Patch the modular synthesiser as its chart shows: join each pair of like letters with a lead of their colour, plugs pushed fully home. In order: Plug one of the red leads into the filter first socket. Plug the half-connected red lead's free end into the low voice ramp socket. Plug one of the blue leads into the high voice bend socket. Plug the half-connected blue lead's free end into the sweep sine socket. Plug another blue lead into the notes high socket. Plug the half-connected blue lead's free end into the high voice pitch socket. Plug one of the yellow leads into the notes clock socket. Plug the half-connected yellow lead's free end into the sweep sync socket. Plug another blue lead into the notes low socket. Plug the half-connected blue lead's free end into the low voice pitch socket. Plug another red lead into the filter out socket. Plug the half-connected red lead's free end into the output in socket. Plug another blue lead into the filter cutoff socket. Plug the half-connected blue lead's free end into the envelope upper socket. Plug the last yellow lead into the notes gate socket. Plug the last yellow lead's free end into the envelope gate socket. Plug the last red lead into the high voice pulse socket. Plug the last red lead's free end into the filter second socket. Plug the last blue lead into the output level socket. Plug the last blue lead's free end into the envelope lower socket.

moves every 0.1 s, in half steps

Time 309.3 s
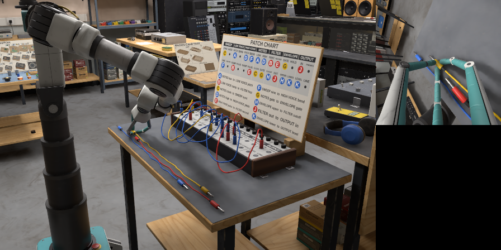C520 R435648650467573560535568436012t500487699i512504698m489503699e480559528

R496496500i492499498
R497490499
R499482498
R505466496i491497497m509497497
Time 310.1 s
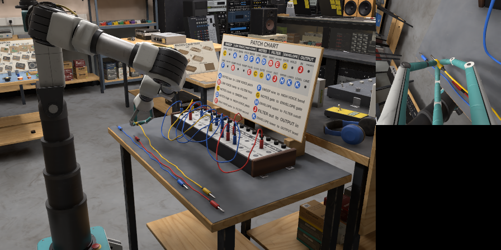C520 R440634646469576557538565434010t500489698i512505698m489503699e483550525

R541392473476484473500
R544396471472482468500t500502499
R550400469469482467500m509498497
R554404468469482465500
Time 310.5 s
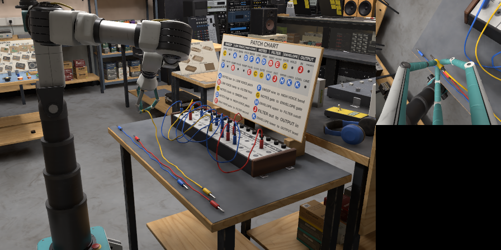C520 R449618640479588542555546430010t500489698i512504698m490503699e487531528

R557410464469482465500e509390527
R562416462469482465500i490498497e503394523
R567422458469482465500e497404520
R573430456469482465500t500501500m510498497e494414513
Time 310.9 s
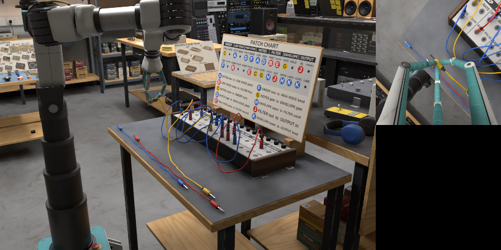C520 R461605632494597524569521431010t500489698i512505698m489503699e488513532

R577438456469482465500e492422516
R581448454469482467500e490432513
R583456454469482467500
R587464454469482465500
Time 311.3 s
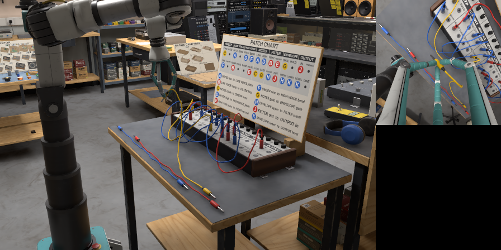C520 R476597623511599508578496437010t500489698i512505698m489503699e487501535

R590470455469484465500
R593476458469484465500
R595480462469482465500
R597486463469482465500
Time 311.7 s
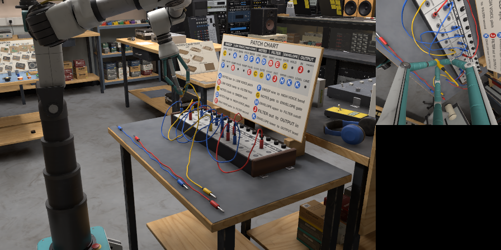C520 R492593616528596494580473447010t500489698i512505698m489503699e485494538

R597492467471482464500m511499497e492472533
R598504471471482464500
R598516476471482464500m511499496
R595544479475486469500m510499496
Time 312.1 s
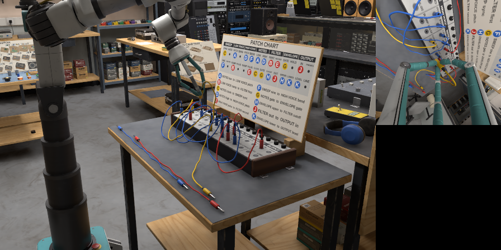C520 R512594609550585481577447464010t500489698i512505698m490504699e485490544

R586572483479488476500
R562598488488492486500i491498497
R538608493
R516600498
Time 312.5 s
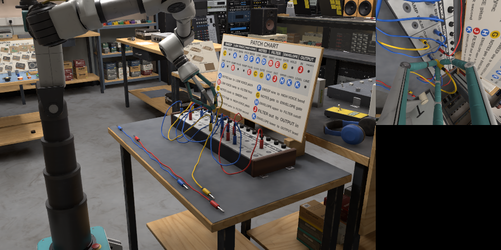C520 R523609607557579478574439471010t500489698i512505698m490504699e487499550

R504582500
R498552501i490498497
hold
hold
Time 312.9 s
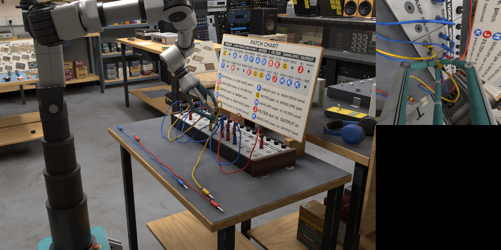C520 R524618607557579478573439471010t500489698i512505698m490504699e488506553

hold
hold
hold
R496498501499500498500
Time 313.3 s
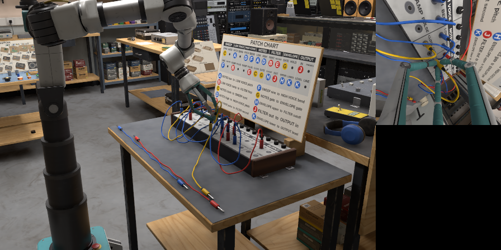C520 R524618607557579478573439471010t500489698i512505698m490504699e488506553

hold
R496500501
R498506501
R501512502
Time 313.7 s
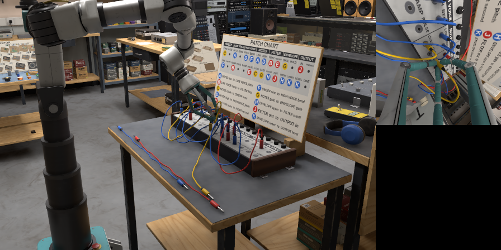C520 R524619607558578478573438471010t500489698i512505698m490504699e488506553

R501516502
R501516504
Rt500504499i492497498m509497498
hold
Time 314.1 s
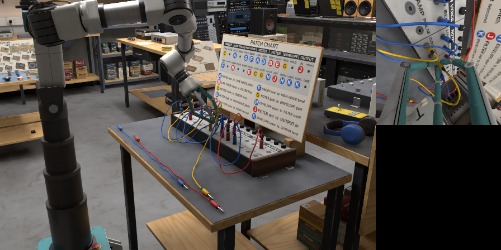C520 R524622607558578478573438471010t500490698i512505699m490504699e488508554

hold
Rt500504499i491497497m510497497
Ri490497497
hold
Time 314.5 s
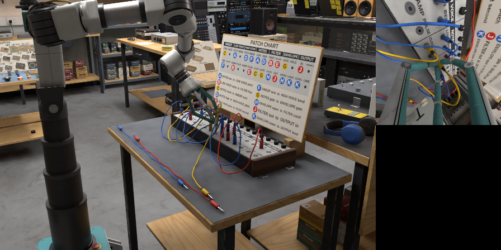C520 R524622607558578478573438471009t500491698i512505699m490504699e488508554

R497498499
R496498495
R497500493
R498504494
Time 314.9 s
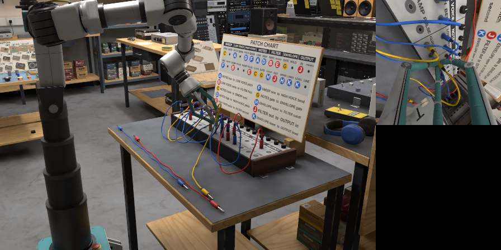C520 R524622606558578478573438471009t500492698i512505699m490504699e488508554

R497506499
R496510501
R496508501
hold
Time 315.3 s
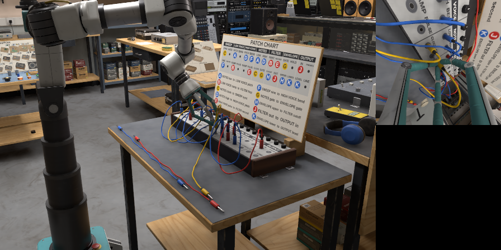C520 R524624606558578478573438471009t500492698i512505699m490504699e488510554

hold
hold
hold
R498502501
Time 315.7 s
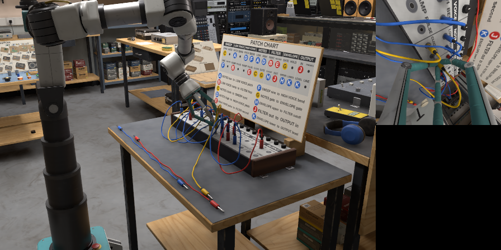C520 R524624606558578478573438471009t500492698i512505699m490504699e488510554

R498506501
Rt500499500i494499498m505499498
R496504501t500492501i501503500m497504499
R496500501t500487501i506506500m492507500
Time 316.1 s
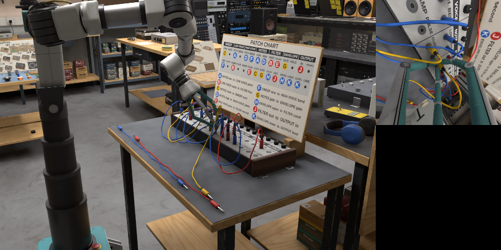C520 R524625606558578478573438471015t500487699i513507699m488505699e488510554

Rt500488501i507506500m492507500
Rt500494501
hold
R498496501501500504500
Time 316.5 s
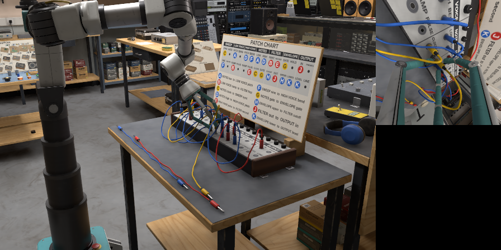C520 R524625606558579478573438471032t500478700i519511699m481511699e488511554

R500496500504500509500i500500501
R502494499507500519500
R504492499510500526500
R506488500513500533500
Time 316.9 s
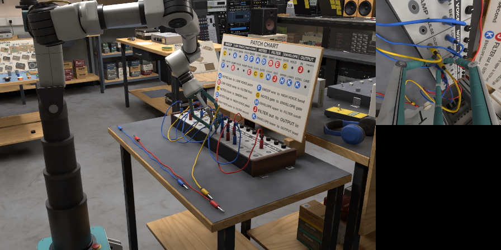C520 R524625606549585481579448469032t500478700i520511700m481511699e489510549

R508484499515500537500
R510480498516500539500
R510476498516500541500
R510474498516500541500
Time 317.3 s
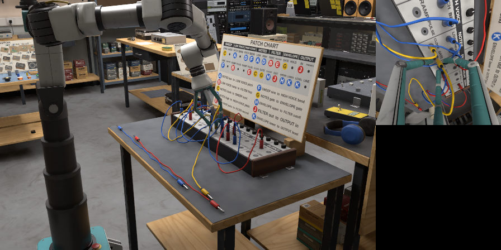C520 R525623606528595489589470465032t500478700i519511700m481511699e489511538

R510472498516500539500
R508474499514500535500
R506476500513500532500t500503500i497498500m502499501
R504480500511500528500t500504499i495497498m503498499
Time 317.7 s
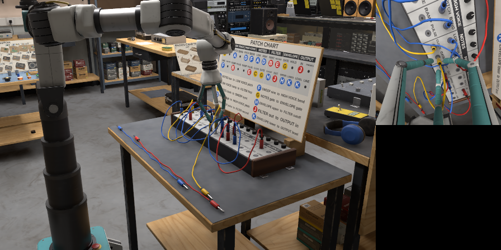C520 R525620606508600496593492464029t500480700i518510700m482511700e488515532

R504482500511500522500t500508498i490494497m508495498
Rt500502500i498499500m502499500
Rt500498501i502502501m499501501
R497496503501500502500
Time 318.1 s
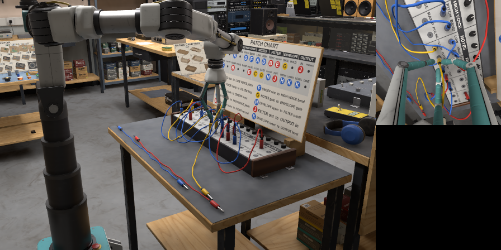C520 R525618606500600500593500463023t500482700i515509699m485509699e488517530

hold
hold
hold
R501498502t500505500i497498500m503498500
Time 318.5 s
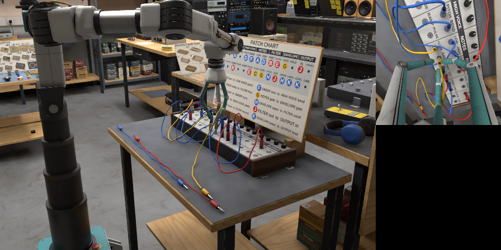C520 R525618606500600500593500463025t500481700i516510699m484510699e488517530

R503500501i496497500m504498500
R503500501t500506500m504498500
Rt500506500i496498500m504498500
R497496499t500506500i496498500m504497500
